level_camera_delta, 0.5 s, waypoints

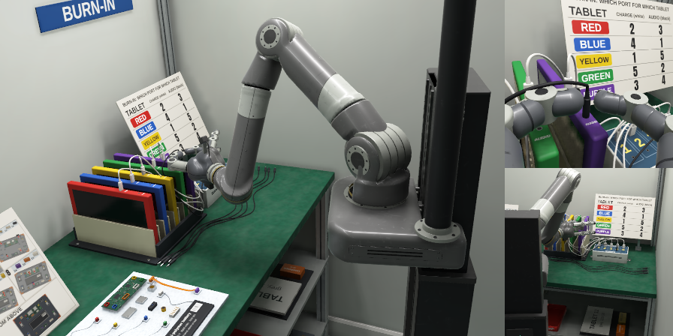R -250 610 1484, -62 -6 79, 79 -2 62, 9, tips 0 -17 158, 30 122 159, 0 15 160, -30 123 159. Base. Camera 854, -2 41 91, 100 6 0

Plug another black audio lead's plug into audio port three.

R568477537508463480499t500499500i500502498m500500500r500503497 B500500500
